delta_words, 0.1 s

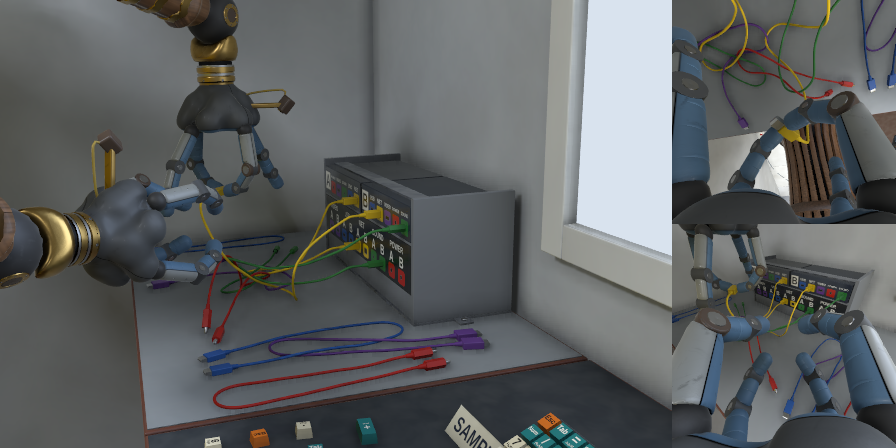R -194 218 923, 53 14 84, 55 69 -46, 55, tips 0 -37 179, 37 0 179, 0 37 179, -37 0 179. L -190 219 1143, 0 100 0, 78 -1 -63, 8, tips 0 13 162, 126 0 173, 0 -14 162, -116 0 177. Base. Camera 1209, -1 23 97, 100 3 0

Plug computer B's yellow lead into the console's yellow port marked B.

R left 44 down 6 away 43 tipnear 1 ccw 8 tipleft 1 open 1t500500500i500500500m500500500r500500500 L left 14 up 4 away 34 ccw 15 close 8t500485487i503500497m500524480r500500500 B500500500
